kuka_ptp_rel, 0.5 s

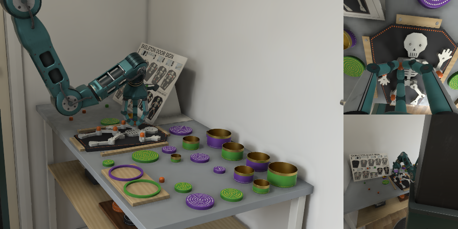R joints -33 16 105 37 -100 126, 378 271 49, 0 0 -100, 17 -98 0, 10, tips 0 -14 152, 11 6 152, -11 7 151. Torso joints 641. Base. Camera 658 -1321 593, -9 95 -30, 99 10 4

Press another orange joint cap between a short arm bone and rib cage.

PTP_REL {A1 -0.11, A2 -0.54, A3 -2.24, A4 -0.30, A5 2.21, A6 -1.55}
GRIP(0.0)
SET_index({index_x 0.9, index_y 0.0, index_z 0.9})
SET_middle({middle_x -0.1, middle_y 0.0, middle_z 0.0})
